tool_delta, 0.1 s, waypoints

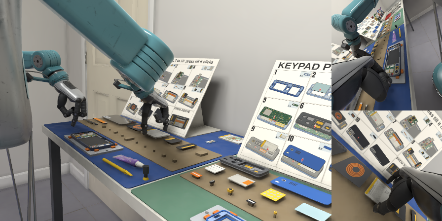R -25 226 852, 0 100 0, 78 0 63, 47, tips 16 5 125, 15 89 126, 6 44 75. L -294 211 831, 0 100 0, -96 0 27, 0, tips 21 -44 80, 17 -48 124, 6 -44 75. Base. Camera 252, 1 19 98, 100 -4 0

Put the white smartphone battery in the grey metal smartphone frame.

R500500510500499499499t500500500i500500500m500500499 L500500500500500500500t501500501i500500500m500500500 B500500500
